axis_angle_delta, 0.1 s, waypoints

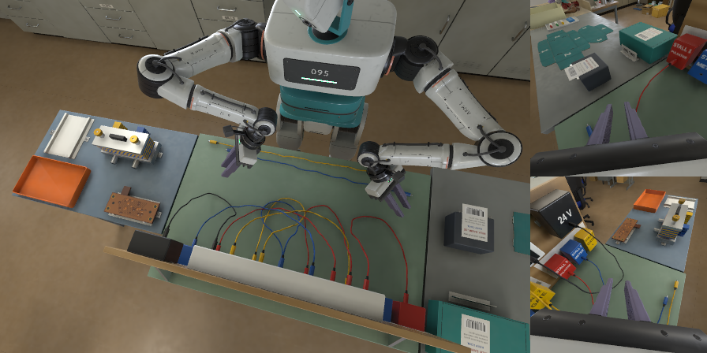R 397 -253 214, 35 -53 -77, -92 -36 -16, 28. L 371 343 104, 33 62 -71, 88 -47 0, 28. Base. Camera 696 62 1096, -32 -19 -93, -25 96 -11

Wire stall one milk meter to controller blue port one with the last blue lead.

right position: -3.1 -1.3 -4.1; rotation: -0.36 0.33 -0.87 7.4
left position: -2.3 -0.4 -0.8; rotation: 0.00 0.00 1.00 6.5
base: 0.1 0.0 0.0
